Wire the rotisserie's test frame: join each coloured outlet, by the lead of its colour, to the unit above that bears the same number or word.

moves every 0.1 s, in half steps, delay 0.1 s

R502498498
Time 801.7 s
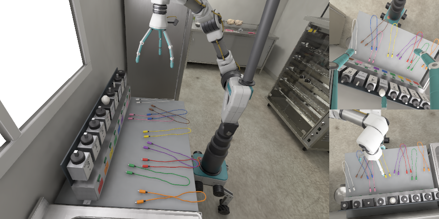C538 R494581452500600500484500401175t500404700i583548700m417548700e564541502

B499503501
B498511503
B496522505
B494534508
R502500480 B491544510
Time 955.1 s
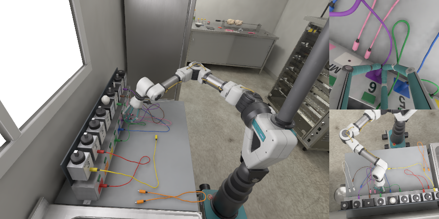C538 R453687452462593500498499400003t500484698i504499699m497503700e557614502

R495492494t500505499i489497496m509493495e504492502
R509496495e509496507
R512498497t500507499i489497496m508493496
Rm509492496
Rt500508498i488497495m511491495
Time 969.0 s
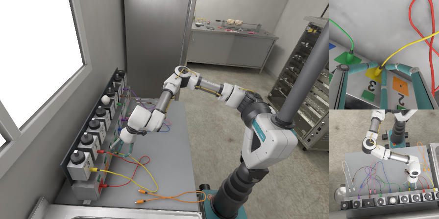C538 R452686385461592499498498400019t500473699i509505700m491505700e531606462

R563438487502498500500
R588434480502494500500
R606442474502492500500e519462524
R608460458500490498500e513464511
R600474438500490498500e503472490
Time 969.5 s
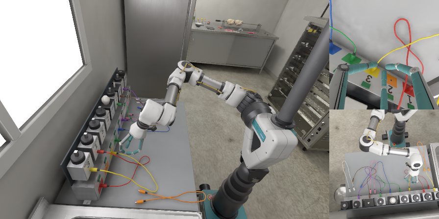C538 R466674382461592498501499400019t500473699i509505700m491505700e534599466

R587490414500490498500
R575502395502490498500
R567510384502488498500
R561514380500488498500
R551522382500488498500e476508410
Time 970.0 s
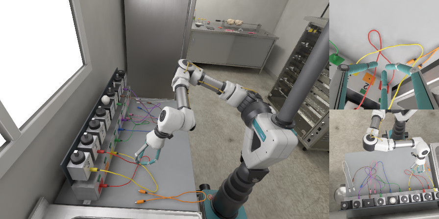C538 R485672364462592496509499400019t500473699i509505700m491505700e531595456

R539530379500490500500e479510400
R523538379500490500500
R513542384500490500500
R509538404498492500500
R506528431498494500500
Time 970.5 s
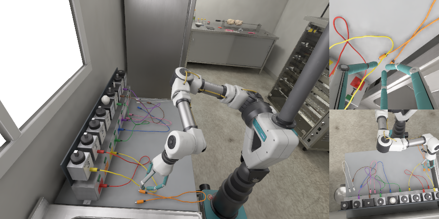C538 R493679338463593493517499401019t500473699i509505700m491505700e527598433

R504514461498496500500
hold
hold
hold
hold
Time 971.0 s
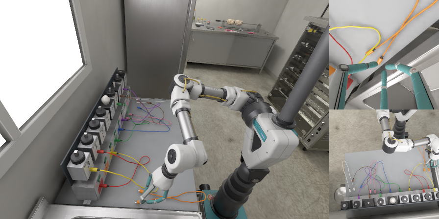C538 R494683328464593491520498402019t500473699i509505700m491505700e526602425

R502498498
R500510500
R498532502500498500500
R496550504
R498554502
